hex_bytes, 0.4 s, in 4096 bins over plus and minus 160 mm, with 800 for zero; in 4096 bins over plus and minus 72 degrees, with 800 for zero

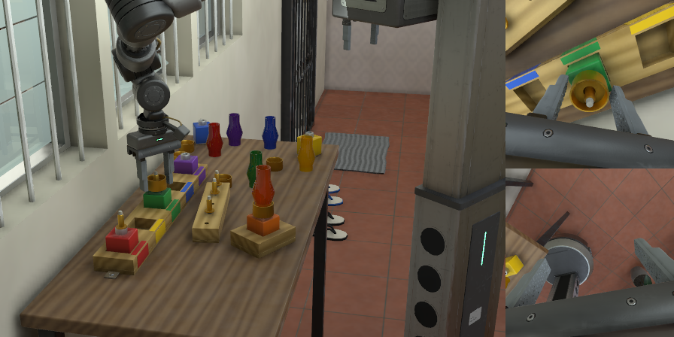R 321 454 2159, 0 100 0, 76 0 65, 110. L -220 623 1494, 0 100 0, -76 0 -64, 55. Base. Camera 1511, 0 37 93, 100 1 0

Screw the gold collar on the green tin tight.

8008008008008008000007FB7FD7FE7FD7FF390AC2800800800
